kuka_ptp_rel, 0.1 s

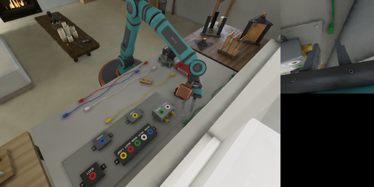R joints 10 17 95 -47 51 100, 856 -266 871, 28 -63 -73, 96 17 23, 34. Camera 952 -745 1533, -43 45 -78, 74 67 -1

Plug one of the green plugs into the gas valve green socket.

PTP_REL {A1 -0.27, A2 0.48, A3 0.13, A4 -2.38, A5 0.36, A6 2.71}
GRIP(30.8)
